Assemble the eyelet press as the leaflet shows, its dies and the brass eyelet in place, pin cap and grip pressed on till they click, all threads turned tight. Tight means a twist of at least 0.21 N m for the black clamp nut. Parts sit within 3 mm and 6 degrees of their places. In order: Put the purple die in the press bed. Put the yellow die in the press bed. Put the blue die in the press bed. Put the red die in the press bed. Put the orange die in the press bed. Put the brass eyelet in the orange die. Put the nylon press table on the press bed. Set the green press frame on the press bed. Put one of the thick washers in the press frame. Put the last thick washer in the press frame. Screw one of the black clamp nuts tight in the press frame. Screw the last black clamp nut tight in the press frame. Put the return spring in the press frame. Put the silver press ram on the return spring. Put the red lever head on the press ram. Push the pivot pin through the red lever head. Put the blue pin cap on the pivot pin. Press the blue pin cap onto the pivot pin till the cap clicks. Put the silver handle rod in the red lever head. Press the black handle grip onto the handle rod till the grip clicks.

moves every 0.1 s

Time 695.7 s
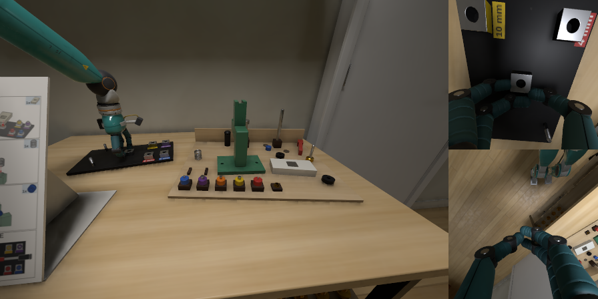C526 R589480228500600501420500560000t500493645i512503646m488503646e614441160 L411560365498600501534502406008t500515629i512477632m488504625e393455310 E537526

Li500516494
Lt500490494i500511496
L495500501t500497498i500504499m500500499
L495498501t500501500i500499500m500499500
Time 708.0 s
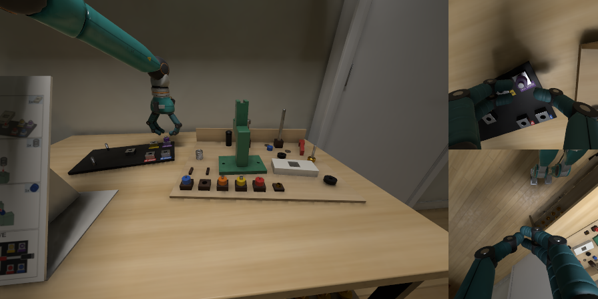C526 R589480228501600501420500560000t500493645i512503646m488503646e614441160 L442548388495600502597505475029t500524630i512477631m488477631e418464324 E537526

L522476477499509500500t500501500
L532490465499514500500
L537497460499516499500
L537497460498516499500
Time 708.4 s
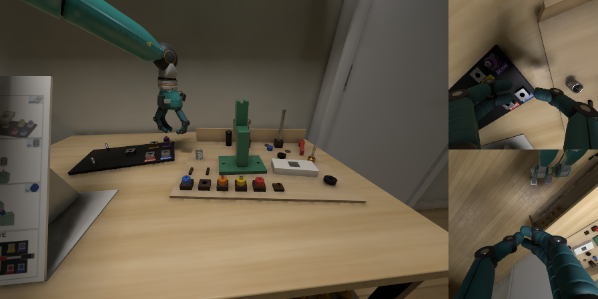C526 R589480228501600501420500560000t500493645i512503646m488503646e614441160 L456543374496600502590505457030t500524630i512477631m488477631e413456321 E537526

L537497459498517499500
L537497458499517499500e503492500
L537497459499517499500e507493502
L537497459498516499500e510496503
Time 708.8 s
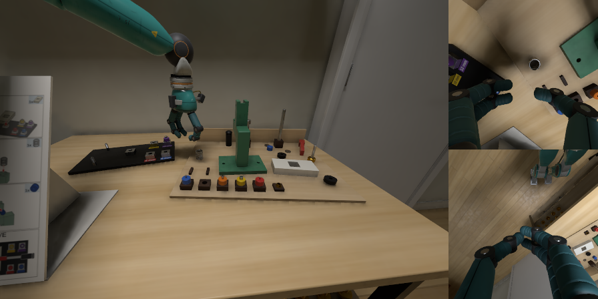C526 R589480228501600501420500560000t500493645i512503646m488503646e614441160 L472542356497600502576503435030t500524630i512477631m488477631e414453321 E537526

L537499459498516499500e512499504
L537497460499516498500e515499505
L536499459499517499500e520502507
L538499460499516499500e523502507
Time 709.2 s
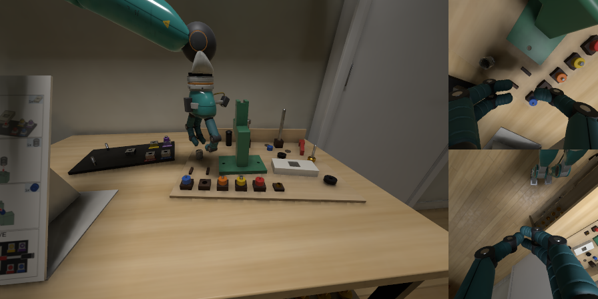C526 R589480228501600501420500560000t500493645i512503646m488503646e614441160 L488541338499600501558502418030t500524630i512477631m488477631e421453323 E537526

L540504464499513499500e530505508
L541512468499510499500e537510509
L538520475e539515508
L535522483
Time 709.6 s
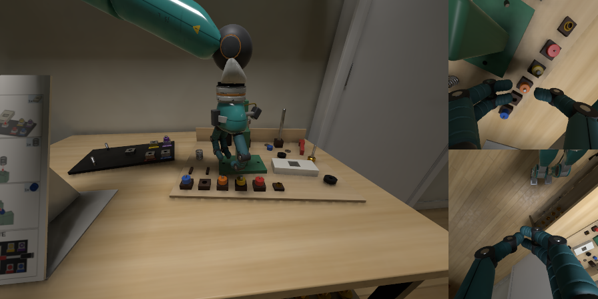C526 R589480228501600501420500560000t500493645i512503646m488503646e614441160 L505547326500600500548500412030t500524630i512477631m488477631e435457327 E537526

L526519489
L516512493
L507505497
hold
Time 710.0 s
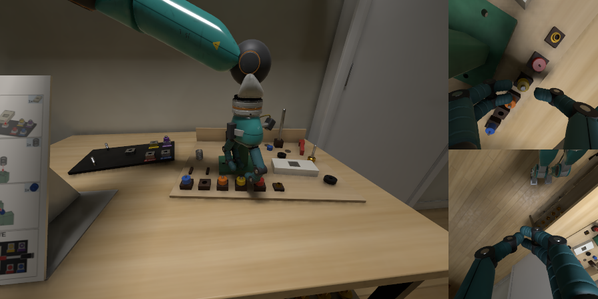C526 R589480228501600501420500560000t500493645i512503646m488503646e614441160 L511551323500600500548500412030t500524630i512477631m488477631e444461328 E537526

L499500500500501500500
hold
hold
hold
L500504500
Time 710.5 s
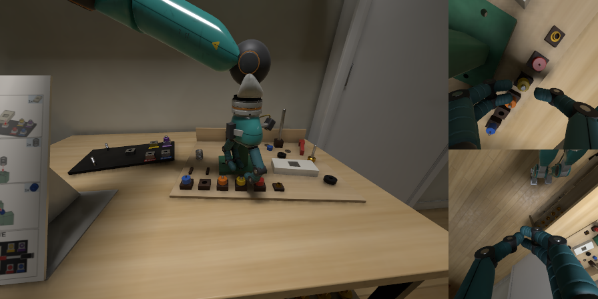C526 R589480228501600501420500560000t500493645i512503646m488503646e614441160 L511551323500600500547500412030t500524630i512477631m488477631e444461328 E537526

L499508500500500499500
L498511499501500499500
L499512500
L500511499
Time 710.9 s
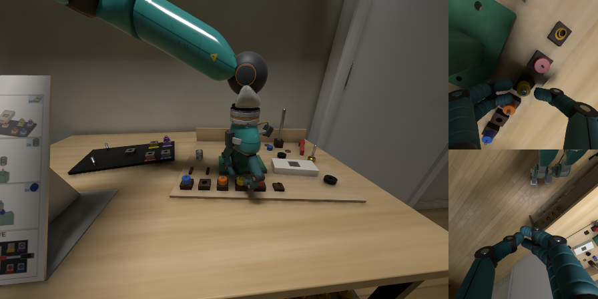C526 R589480228501600501420500560000t500493645i512503646m488503646e614441160 L511556323501600501547501412030t500524630i512477631m488477631e444463328 E537526

L500508500
hold
L499501500
Lt500495500i500504500m500505500
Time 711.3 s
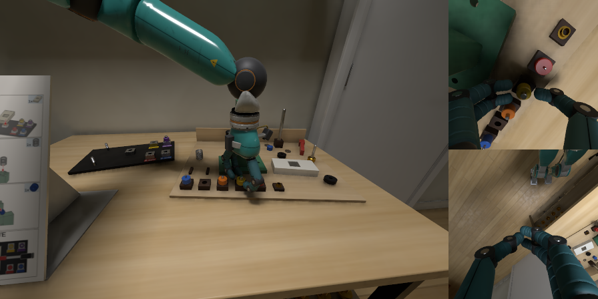C526 R589480228501600501420500560000t500493645i512503646m488503646e614441160 L511558323501600501547501412030t500524630i512477631m488477631e444465328 E537526

Li500505500
Lt500495500i500505500m500505500
Lt500497500i500505500m500505500
Lt500498500i500505500m500505500
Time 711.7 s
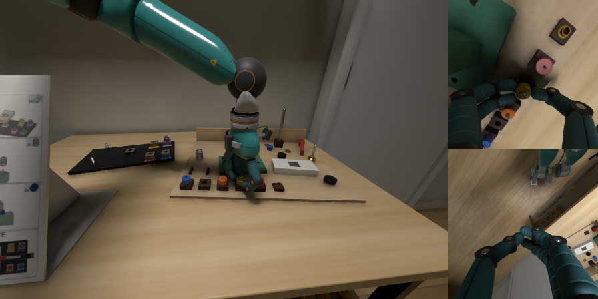C526 R589480228501600501420500560000t500493645i512503646m488503646e614441160 L511558323501600501547501412019t500519630i512483631m488483631e444465328 E537526

Lt500503500i500505500m500505500
Li500505500m500505500
Li500505500m500505500
Lt500497499i500501499m500501499
